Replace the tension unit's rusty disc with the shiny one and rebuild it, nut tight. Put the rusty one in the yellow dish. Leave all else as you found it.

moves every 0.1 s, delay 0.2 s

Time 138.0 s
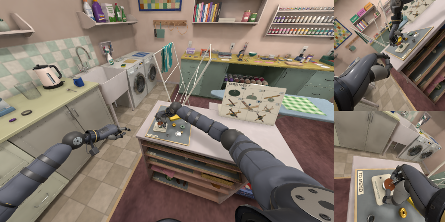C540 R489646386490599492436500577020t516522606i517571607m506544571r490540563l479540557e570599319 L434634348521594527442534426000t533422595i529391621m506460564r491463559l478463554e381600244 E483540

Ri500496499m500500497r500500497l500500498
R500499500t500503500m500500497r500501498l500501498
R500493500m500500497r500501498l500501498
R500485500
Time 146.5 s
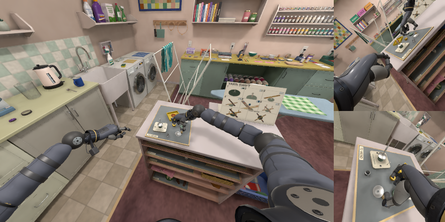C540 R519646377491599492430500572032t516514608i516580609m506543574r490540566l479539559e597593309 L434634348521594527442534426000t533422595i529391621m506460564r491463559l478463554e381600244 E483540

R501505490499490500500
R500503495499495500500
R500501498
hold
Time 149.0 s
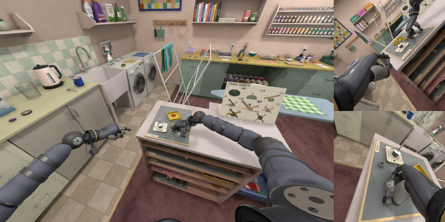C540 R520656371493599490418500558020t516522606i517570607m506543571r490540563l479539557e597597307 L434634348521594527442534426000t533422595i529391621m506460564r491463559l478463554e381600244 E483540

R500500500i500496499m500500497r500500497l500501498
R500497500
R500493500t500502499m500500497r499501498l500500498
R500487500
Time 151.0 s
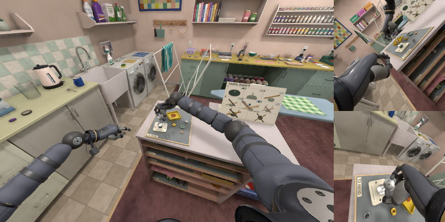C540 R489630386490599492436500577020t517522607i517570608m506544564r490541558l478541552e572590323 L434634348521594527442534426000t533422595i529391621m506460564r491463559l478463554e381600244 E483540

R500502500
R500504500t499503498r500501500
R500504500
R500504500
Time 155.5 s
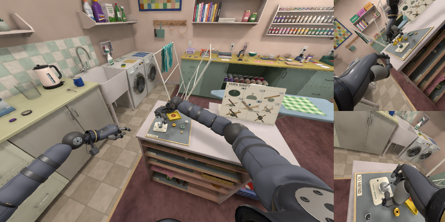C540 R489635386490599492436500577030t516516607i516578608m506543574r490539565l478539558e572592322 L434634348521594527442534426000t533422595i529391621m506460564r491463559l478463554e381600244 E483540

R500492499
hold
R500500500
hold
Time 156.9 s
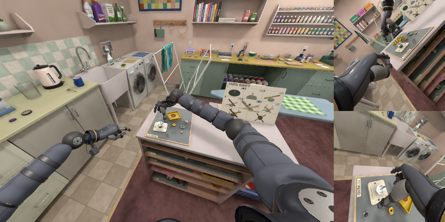C540 R489626386490599492436500577071t516489623i515605624m506543574r490540566l478539560e573588324 L434634348521594527442534426000t533422595i529391621m506460564r491463559l478463554e381600244 E483540

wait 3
R501499500t500502501i500498501
R504493501502499499500t500514502i500485502
R508487502504497497500t500517502i500483502
R516489503507493494500
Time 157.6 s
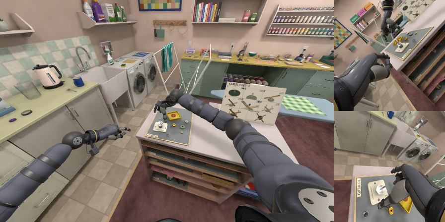C540 R489626386490599492436500577071t515488623i515605624m506543574r490540566l478539560e573588324 L434634348521594527442534426000t533422595i529391621m506460564r491463559l478463554e381600244 E483540

R523496504510490492500t499509499i500490499
R529505506512490492500t499509499i500490499
R534512507512490491500t500511500i500489500
R540517509512489491500t500512500i500489500
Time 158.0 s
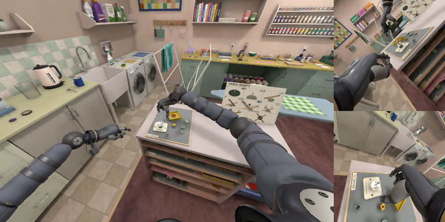C540 R496622388499600502429498570045t515505625i515588626m506543574r490540566l478539560e578586323 L434634348521594527442534426000t533422595i529391621m506460564r491463559l478463554e381600244 E483540

R543521509512489491500t500510500i500495500
R544524509512489491500t500502500i500495500
R544524509512489491500t500502500e527498485
R544524510512490491500t500499500i500499500
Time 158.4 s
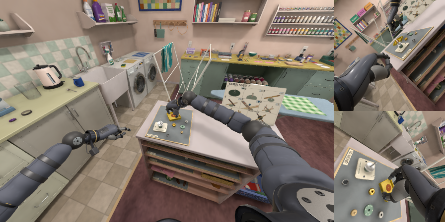C540 R513629392510597521418496557026t515518625i515575625m506543574r490540566l478539560e589586318 L434634348521594527442534426000t533422595i529391621m506460564r491463559l478463554e381600244 E483540

R543524510512490492500t500506499i500495499m500500498r500500499l501500499
R534522507509492494500t500502500i500499500m500501500r499500500l501500500
R523518505506495495500t500505499i500495499m500500499r500500499l500500499
R511511502503497497500t500501500i500499500m500500501r500500501l500500501
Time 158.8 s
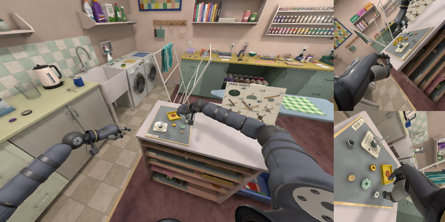C540 R532639397517590540410498543023t515520624i515572625m506543574r490540566l478539559e599586312 L434634348521594527442534426000t533422595i529391621m506460564r491463559l478463554e381600244 E483540

Rt500499500i500501500m500500501
hold
hold
hold
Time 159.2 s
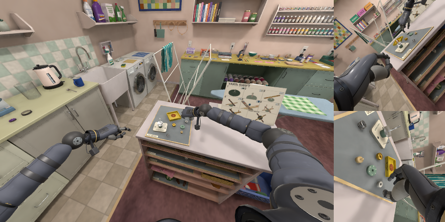C540 R538644399519587546407500538019t515523624i515570625m506543574r490540566l479539560e602587309 L434634348521594527442534426000t533422595i529391621m506460564r491463559l478463554e381600244 E483540

hold
R500506501
R500512501
R500516500
R500515500
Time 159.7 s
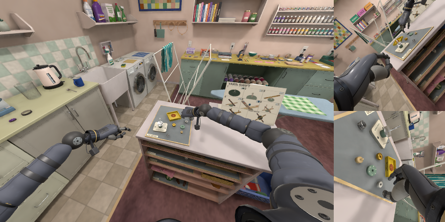C540 R538645399519587546408500538021t515522624i515572625m506544574r490540566l479539560e601587310 L434634348521594527442534426000t533422595i529391621m506460564r491463559l478463554e381600244 E483540

R500511500
R500507499
hold
hold
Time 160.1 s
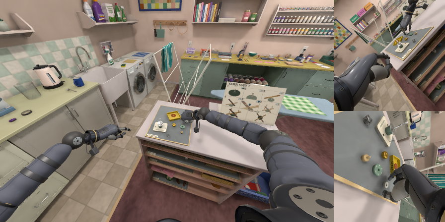C540 R538651399519587546408500538021t515522624i515572625m506544574r490540566l479539560e600589309 L434634348521594527442534426000t533422595i529391621m506460564r491463559l478463554e381600244 E483540

Rt500504500i500498500
Rt500512500i500490500
hold
Rt500511500i500489500
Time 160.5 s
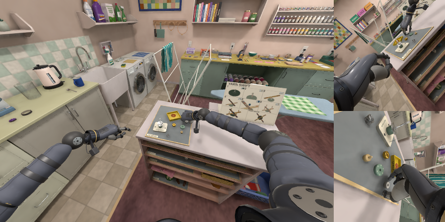C540 R538652399519587546408500538021t515522624i515572625m506544574r490540566l479539560e600590309 L434634348521594527442534426000t533422595i529391621m506460564r491463559l478463554e381600244 E483540

Rt500500499i500500499
Rt501503498i501496498m500500498r500500498l500500498
Rt501504498m500500497r500500497
Rt501506499i501494499l501500497
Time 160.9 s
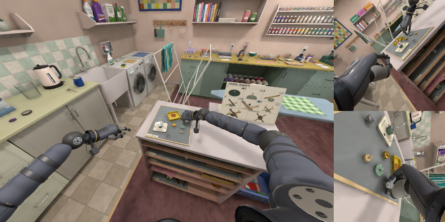C540 R538652399519587546408500538008t515531625i515564626m506544574r490540566l479539560e600590309 L434634348521594527442534426000t533422595i529391621m506460564r491463559l478463554e381600244 E483540

Rm500500497r500500497
Rm500500497r500500497l501501498
Ri500495499m500500497r500500497l500500498
R500499500m500500497r500500497l500500498
R500493500
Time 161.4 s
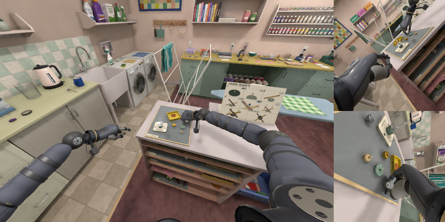C540 R538652399519587546408500538008t515531624i516564625m506544570r490540562l479540557e600590309 L434634348521594527442534426000t533422595i529391621m506460564r491463559l478463554e381600244 E483540

R498485500m500500497r500501498l500501498
R490476497500499500500
R480469494500496500500
R469469491500494500500r499501499
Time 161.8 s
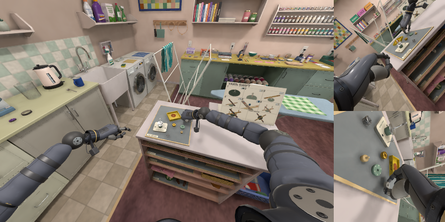C540 R538649399519587546408500538008t515531624i515564625m506544567r490540559l479540554e600589309 L434634348521594527442534426000t533422595i529391621m506460564r491463559l478463554e381600244 E483540

R460474488500493500500
R455477487500492500500e485495513
R455477488500491500500
R456477488500491500500
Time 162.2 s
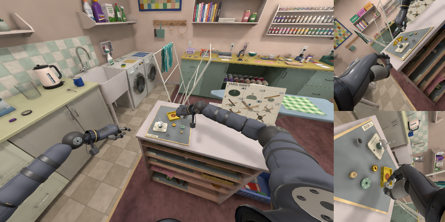C540 R525636395515587548405500531008t515531624i515564625m507544565r490541558l478541553e598586312 L434634348521594527442534426000t533422595i529391621m506460564r491463559l478463554e381600244 E483540

R456478487499491500500
R455482487500491500500
R455489487500490501500
R464499489500492501500
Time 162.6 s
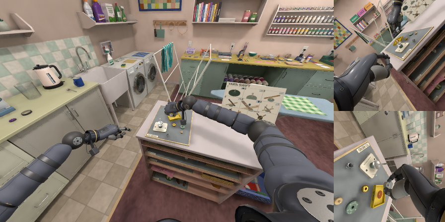C540 R506627390509587549402500518008t515531624i515564625m507544565r490541558l478541553e590584318 L434634348521594527442534426000t533422595i529391621m506460564r491463559l478463554e381600244 E483540

R476505493500494500500
R489505497
hold
hold
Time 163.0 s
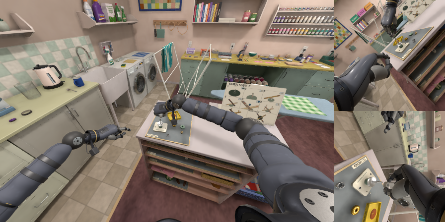C540 R490625385503587550400500506008t515531624i515564625m507544565r490541558l478541553e581586322 L434634348521594527442534426000t533422595i529391621m506460564r491463559l478463554e381600244 E483540

hold
R500502499t499505499m500501500
R500504499
R500505500
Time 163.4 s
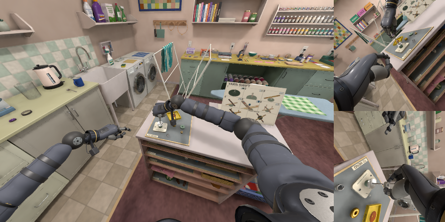C540 R489625385503587550400500505008t515531624i515564625m507544565r490541558l478541553e580586322 L434634348521594527442534426000t533422595i529391621m506460564r491463559l478463554e381600244 E483540

R500505500t500506499i501494499
R500505499
R500505499
hold
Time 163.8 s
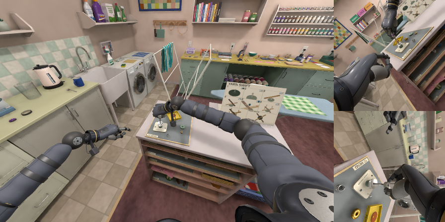C540 R489627385503587550400500505008t514531624i515564625m507545565r490541558l478541553e580587322 L434634348521594527442534426000t533422595i529391621m506460564r491463559l478463554e381600244 E483540

R500501500
hold
hold
R500506500
R500512500
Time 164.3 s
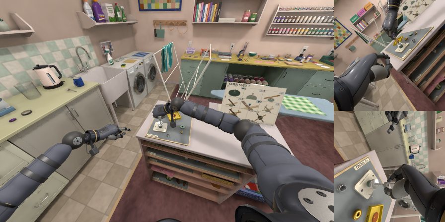C540 R489629385503587550400500505008t514531625i515564626m507545565r490541558l478541553e580587322 L434634348521594527442534426000t533422595i529391621m506460564r491463559l478463554e381600244 E483540

R500515499
R500515500t502506498i501493498
R500516500
R500516500
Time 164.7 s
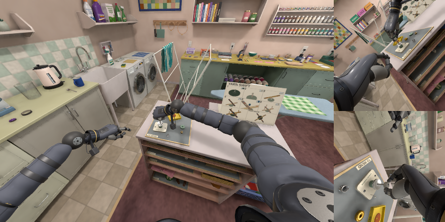C540 R489633385502587550400500505008t514531625i515564626m507545565r490541558l478541553e580589321 L434634348521594527442534426000t533422595i529391621m506460564r491463559l478463554e381600244 E483540

R500512500
R500508499
hold
R501501500
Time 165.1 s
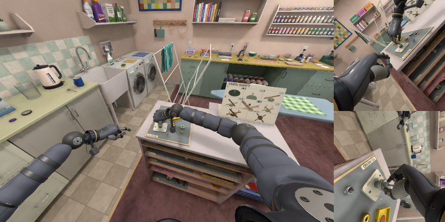C540 R489639385503587550400500505008t515531624i516563625m507545565r490541558l478541553e579592320 L434634348521594527442534426000t533422595i529391621m506460564r491463559l478463554e381600244 E483540

hold
hold
R500500500
Rt500505499i500496499
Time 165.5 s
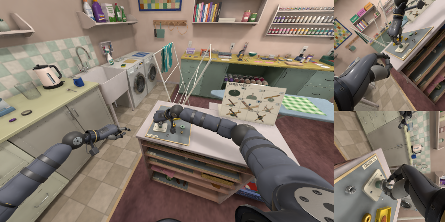C540 R489640385503587550400500505008t515531624i516563625m507545565r490541558l478541553e579592320 L434634348521594527442534426000t533422595i529391621m506460564r491463559l478463554e381600244 E483540

Rt500502500i500499500
Rt500499500i500501500
Rt500498500i500502500
Rt500496500i500503500
Rt500496500i500504500
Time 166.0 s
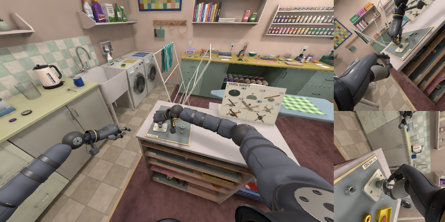C540 R489640385503587550400500506009t515530625i515565626m507545565r490541558l478541553e579592320 L434634348521594527442534426000t533422595i529391621m506460564r491463559l478463554e381600244 E483540

Rt500494500i500506500m500499503r500499503l500500502
Ri500504500m500500505r500499504l500500503
Rm500499507l500500503
hold
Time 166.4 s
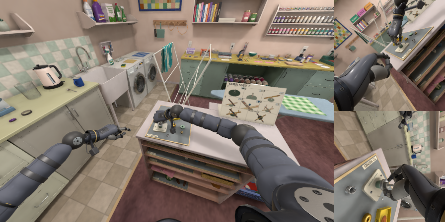C540 R489640385503587550400500505016t515526624i515569625m507544566r490541559l478541554e579592320 L434634348521594527442534426000t533422595i529391621m506460564r491463559l478463554e381600244 E483540

R500498500m500500504r500500502l500500502
R500490500r500500502
R500480500r500500502
R500467500r500500502e504484506
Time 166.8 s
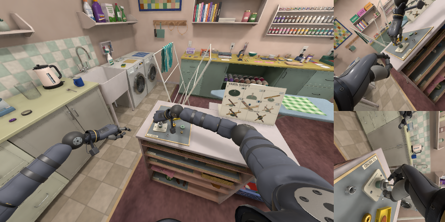C540 R489640385503587550400500505019t515523624i515571625m507543573r490540562l478541557e579592320 L434634348521594527442534426000t533422595i529391621m506460564r491463559l478463554e381600244 E483540

R502460497t500501500i500499500r500500502l501498502e507481506
R510469486t500506499i500495499m500500499r500500501l501499501e517486499
R518486474499501500500t500501500i499500500m500500501r500500501l501499501
R521508471i499500500
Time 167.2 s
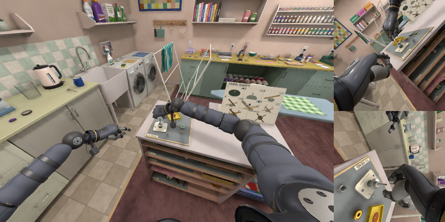C540 R489627385503587550400500506020t515523624i515571625m507544574r490540565l478540558e581586322 L434634348521594527442534426000t533422595i529391621m506460564r491463559l478463554e381600244 E483540

R520527473499501500500
R516538477498501500500
R513539480499501500500
R509533485499501500500
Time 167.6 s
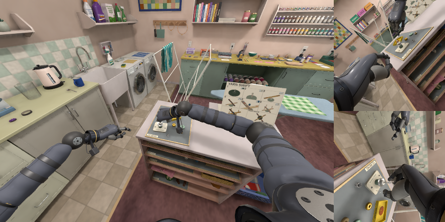C540 R497629374503587549400500507018t515524624i515570625m507544574r490540566l479539559e591587317 L434634348521594527442534426000t533422595i529391621m506460564r491463559l478463554e381600244 E483540

R506523491
R503512496
hold
hold
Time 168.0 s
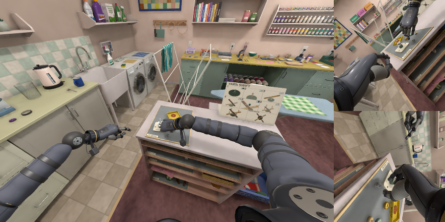C540 R502643367504588548400500508018t515524624i515570625m507544575r490540566l479539559e596592311 L434634348521594527442534426000t533422595i529391621m506460564r491463559l478463554e381600244 E483540

hold
R500505501
R501511501
R501515500
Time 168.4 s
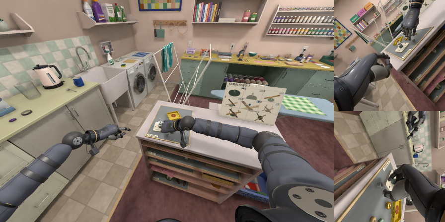C540 R502644367504588548400500508018t515524624i515570625m507544575r490540566l479539559e596593311 L434634348521594527442534426000t533422595i529391621m506460564r491463559l478463554e381600244 E483540

R500515500
R500511499
R500506500
hold
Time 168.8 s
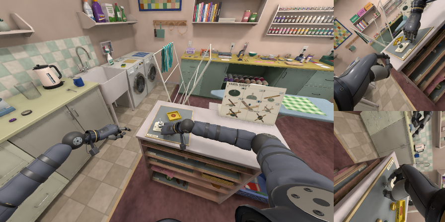C540 R502650367504588547400500508018t515524624i515570625m507544575r490540566l479539559e595595310 L434634348521594527442534426000t533422595i529391621m506460564r491463559l478463554e381600244 E483540

hold
Rt500504500i500496500
R500500499t500505500i500495500
Ri500495500
Rt500504500i500495500
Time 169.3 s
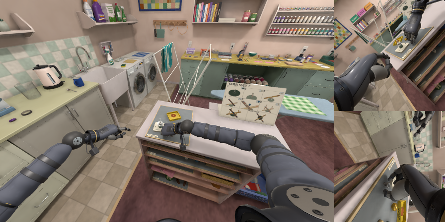C540 R502651367504588548400500508017t515525624i515570625m507544575r490540566l479539559e595595310 L434634348521594527442534426000t533422595i529391621m506460564r491463559l478463554e381600244 E483540

Rt500504500i501495500
Rt500504500i501495500
Rt500504500i501495500
Rt500501500i500498500
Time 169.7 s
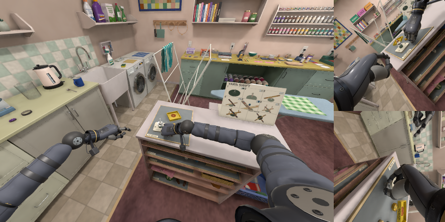C540 R502651367504588548400500508008t515530624i515563626m507544575r490540566l479539559e595595310 L434634348521594527442534426000t533422595i529391621m506460564r491463559l478463554e381600244 E483540

Rt500505498i500495498m500500498r500500499l500500499
Rt501506498i501494498m500500497r500500497l500500497
Rt501508498i501492498
Rm500500497r500500497
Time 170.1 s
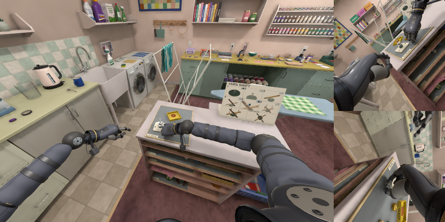C540 R502651367504588548400500508006t515532625i515561626m507544574r490540566l479539559e595595310 L434634348521594527442534426000t533422595i529391621m506460564r491463559l478463554e381600244 E483540

Rm500500497r500500497l501501498
Rm500500497l501501498
Rm500500497r500500497l501501498
R500499500
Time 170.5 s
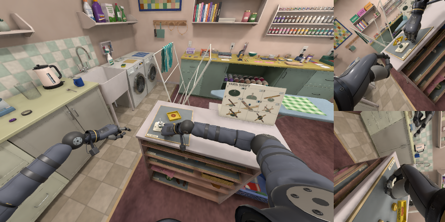C540 R502651367504588548400500508005t515532624i515560626m507544570r490540561l479540555e595595310 L434634348521594527442534426000t533422595i529391621m506460564r491463559l478463554e381600244 E483540

R500493500m500500497r500501498l500501498
R500484501
R497471505
R493460510t500507498r500501499
R489455516500499500500
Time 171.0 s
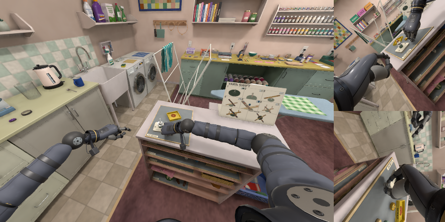C540 R502648367504588548400500508005t515532624i515560626m507544566r490541559l479541553e595594310 L434634348521594527442534426000t533422595i529391621m506460564r491463559l478463554e381600244 E483540

R485457521
R480464528500499500500
R476474532500498500500
R480490528e473492516
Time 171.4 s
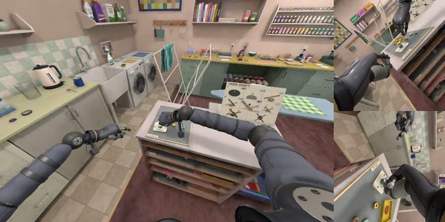C540 R498630373503588548400500507005t515532624i515560626m507544566r490542558l479541553e591588316 L434634348521594527442534426000t533422595i529391621m506460564r491463559l478463554e381600244 E483540

R486503520
R493505510
hold
hold
